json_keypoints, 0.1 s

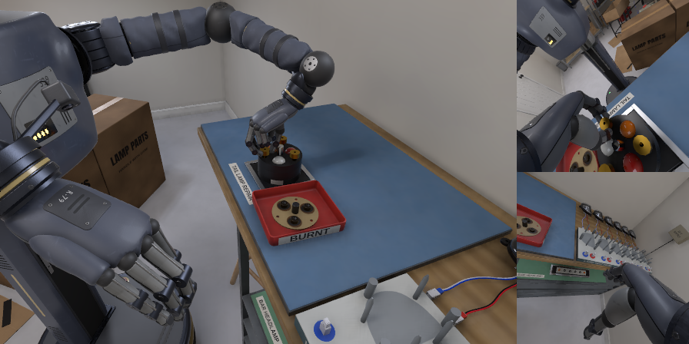R 431 -262 207, 0 0 -100, 100 0 0, 96, tips 15 -12 123, 21 106 124, 4 106 125, -13 107 122, -28 104 102. L 504 196 104, 0 0 -100, 93 38 0, 17, tips 16 -31 124, 24 -63 125, 6 -62 124, -10 -42 56, -22 -41 51. Base. Camera 595 -430 497, -14 79 -59, 98 18 1
{"right": {"points": [431.0, -262.2, 327.4, 372.9, -262.2, 207.4, 488.9, -262.2, 207.4], "thumb": [15.0, -12.0, 123.1], "index": [21.1, 105.7, 124.2], "middle": [4.0, 106.3, 125.3], "ring": [-12.5, 106.7, 121.6], "little": [-28.1, 104.4, 102.2]}, "left": {"points": [503.7, 196.1, 224.1, 521.1, 202.6, 104.1, 487.1, 188.7, 104.1], "thumb": [15.9, -31.1, 123.9], "index": [23.8, -63.3, 124.8], "middle": [6.0, -62.3, 124.5], "ring": [-9.8, -42.5, 56.2], "little": [-21.9, -41.4, 50.9]}, "base": [0.0, 0.0, 0.000]}

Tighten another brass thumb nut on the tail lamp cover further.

{"right": {"points": [430.4, -261.9, 327.8, 372.4, -262.0, 207.8, 488.4, -261.9, 207.8]}, "left": {"points": [503.0, 195.6, 225.0, 513.5, 198.9, 105.0, 493.5, 191.1, 105.0], "thumb": [15.9, -52.1, 116.9], "index": [21.6, -53.2, 121.8], "middle": [5.9, -53.6, 121.6], "ring": [-9.9, -42.7, 56.0], "little": [-21.4, -41.1, 51.2]}}
